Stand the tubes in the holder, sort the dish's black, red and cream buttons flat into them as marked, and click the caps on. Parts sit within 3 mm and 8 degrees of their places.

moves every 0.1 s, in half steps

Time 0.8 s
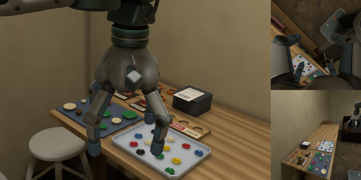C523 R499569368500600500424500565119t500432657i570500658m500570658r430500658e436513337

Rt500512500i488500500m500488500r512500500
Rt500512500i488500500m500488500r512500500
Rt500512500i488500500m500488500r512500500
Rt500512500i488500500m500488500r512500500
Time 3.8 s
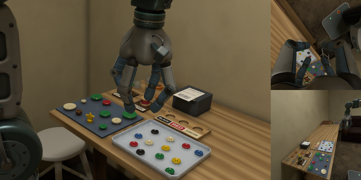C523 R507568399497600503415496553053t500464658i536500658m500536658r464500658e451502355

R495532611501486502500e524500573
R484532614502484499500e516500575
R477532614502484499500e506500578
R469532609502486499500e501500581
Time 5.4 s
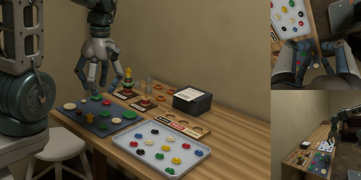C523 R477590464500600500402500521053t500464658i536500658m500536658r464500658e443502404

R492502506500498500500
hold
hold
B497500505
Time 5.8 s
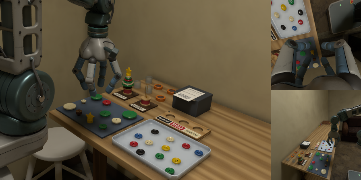C523 R476590465500600500402500520053t500464658i536500658m500536658r464500658e443502405

B488500518
R497498499 B476499537
B467498553
R494498499 B462498560
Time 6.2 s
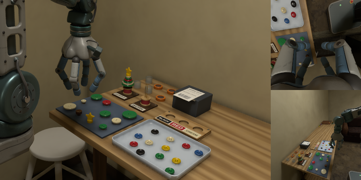C523 R459590465500600500401500510053t500464658i536500658m500536658r464500658e432502402

B462498558
B466498550
B475499537
B488500517
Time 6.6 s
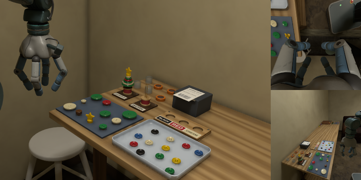C523 R433590460500600500400500494053t500464658i536500658m500536658r464500658e417502394

B501500508
R505502504 B511500516
B521500533
R498500501 B529501550
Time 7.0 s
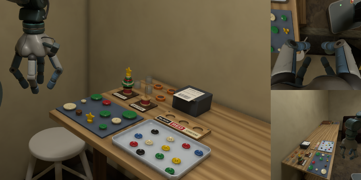C523 R429590465500600500401500490053t500464658i536500658m500536658r464500658e416502399

B536502561
B541502568
R497506509 B544503573
R485524532 B544503573
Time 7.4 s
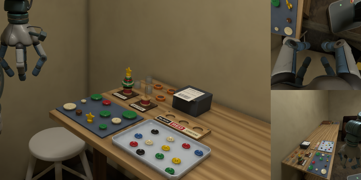C523 R410588484500600501404500471053t500464658i536500658m500536658r464500658e409503422

B542503567
B536502558
R507504507 B529502547
R502506511 B522501534
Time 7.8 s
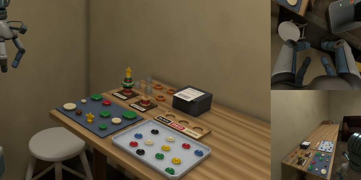C523 R388590503500600500412500453053t500464658i536500658m500536658r464500658e399503442

B513501518
R499498498 B506501501
B506501487
R480496492 B511501475
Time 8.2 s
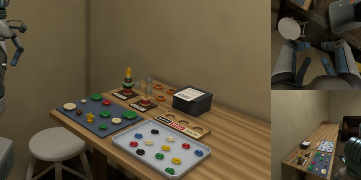C523 R387591508499600499413499451053t500464658i536500658m500536658r464500658e396503444

B517501464
R485500496 B522500452
B527499441
R498502501 B530499433
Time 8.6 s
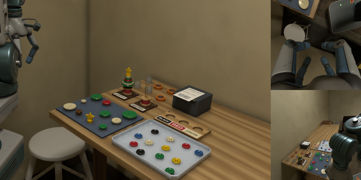C523 R400590516500600500408500462053t500464658i536500658m500536658r464500658e403503450

B533498429
B536498423
R511508509 B538497419
B539497417
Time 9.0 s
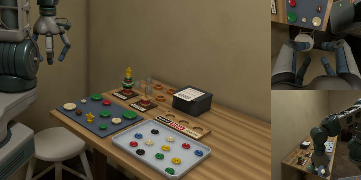C523 R429589528501600500402501482053t500464658i536500658m500536658r464500658e421503465

B540496417
R523508509 B540497420
B541496418
B538496419
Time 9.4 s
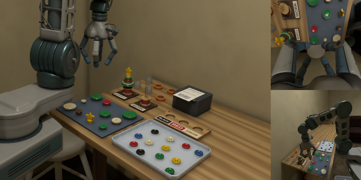C523 R475592534497600499400497507053t500464658i536500658m500536658r464500658e443503474

B532497434
B527497448
B524498455
B519498463
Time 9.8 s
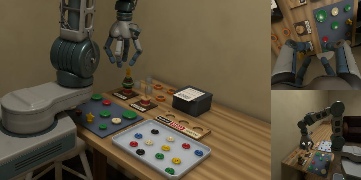C523 R496590532500600500403500524053t500464658i536500658m500536658r464500658e457503477

R487500506 B514498475
B508499487
R501504502
R495502503
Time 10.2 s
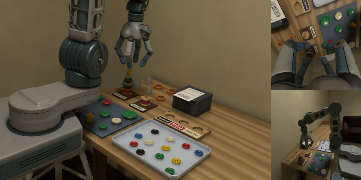C523 R502590531500600500404500528053t500464658i536500658m500536658r464500658e462503478

hold
hold
hold
hold
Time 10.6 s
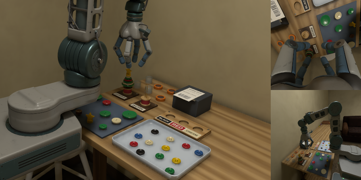C523 R502590531500600500404500528053t500464658i536500658m500536658r464500658e462503478

hold
R510502527 B500500500
R526502554
R541502581500498500500
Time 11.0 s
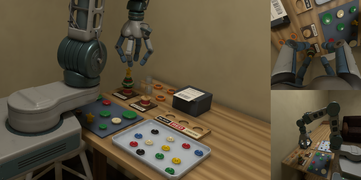C523 R504590536500600500404500528053t500464658i536500658m500536658r464500658e464503483

R549504592
R551508598
R551518598501498497500
R549540588
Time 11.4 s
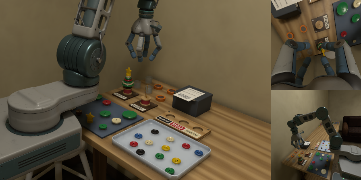C523 R514591555500600499404500527053t500464658i536500658m500536658r464500658e473510501

R540566574502498499500
R528588549
R515596526
R507586510
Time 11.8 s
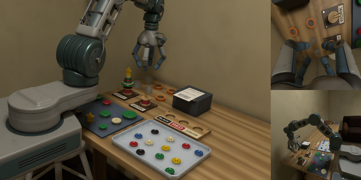C523 R520607566500600499403500526053t500464658i536500658m500536658r464500658e480520513

R502568503
R499538503502498499500
hold
R499504503
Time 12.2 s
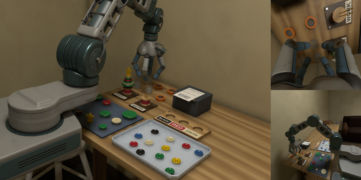C523 R521616566500600500403500525053t500464658i536500658m500536658r464500658e482522515

hold
hold
hold
R499502503
R499504506
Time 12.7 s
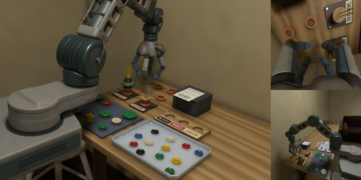C523 R521616566500600500403500525053t500464658i536500658m500536658r464500658e482522515

hold
hold
hold
R508524502t500501500i499500500m500499500r501500500
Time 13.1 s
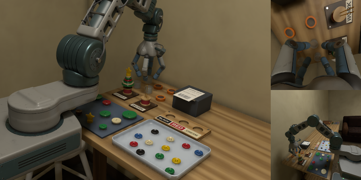C523 R521616567500600500403500525053t500464658i536500658m500536658r464500658e482522516

R514546500t500509497i487500496m500487496r513500496
R516560499t500503500i497500500m500497500r503500500
R510558501t500511496i483500494m500483494r517500494
R504548502t500498502i504500502m500504502r496500502
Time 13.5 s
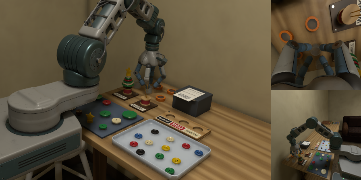C523 R523628566500600500403500525034t500472655i525500655m500525655r475500655e485527518

R501536502t500497501
R501522502i509500503m500509503r491500503
hold
hold
hold
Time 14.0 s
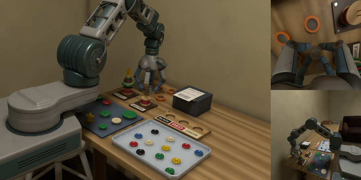C523 R523631566500600500403500525047t500467657i533500658m500533658r467500658e486529519

hold
Rt500505500i495500500m500495500r505500500
hold
Rt500505500i495500500m500495500r505500500
Rt500505500i495500500m500495500r505500500
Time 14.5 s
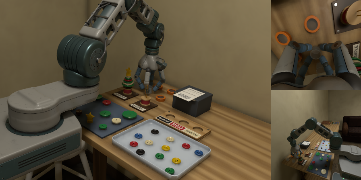C523 R523631566500600500403500525037t500472657i528500658m500528658r472500658e486529519

Rt500505500i495500500m500495500r505500500
Rt500505500i495500500m500495500r505500500
Rt500501500i499500500m500499500r501500500
Rt500504498i494500497m500493497r507500497
Rt500508496i488500494m500487494r512500494
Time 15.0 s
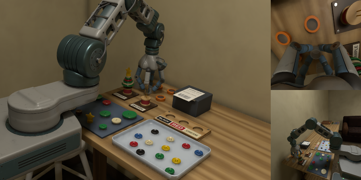C523 R523631566500600500403500525032t500475658i526500658m500526658r474500658e486529519

Rt500510495i484500492m500483492r516500492
Ri485500493m500484493
hold
R499488503
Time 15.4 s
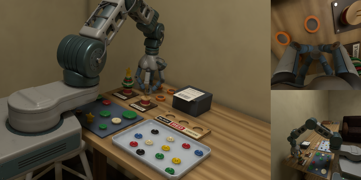C523 R523631566500600500403500525030t500476657i524500657m500525657r475500657e486529519

R499464503
R499436503500506500500
R501414502500516500500
R504404495498524501500
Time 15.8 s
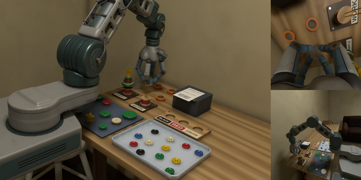C523 R523618566500600501405500530030t500476657i524500657m500525657r475500657e483524516

R508404483498528501500
R515420461497528499500
R526440437499528498500
R535464419498528501500
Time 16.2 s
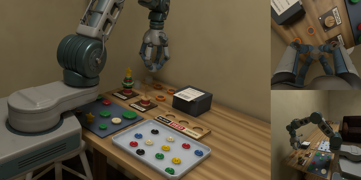C523 R526601558501600500413501549030t500476657i524500657m500525657r475500657e481516507

R539484410498526501500
R537498408498526501500
R537502408500526500500
R539502407500528500500
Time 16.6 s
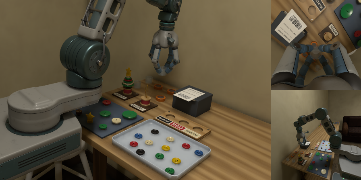C523 R535598538501600500424500565030t500476657i524500657m500525657r475500657e482510494

R539502407498528501500
R539502407498528501500
R539502407500526500500
R538504405500526500500
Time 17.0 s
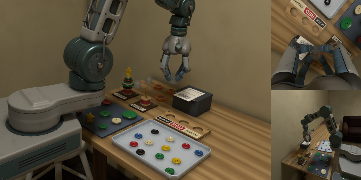C523 R543598518501600501438500579030t500476657i524500657m500525657r475500657e484507483

R536506406498528501500
R534516413497526499500
R532532421499526498500
R522546442500522500500
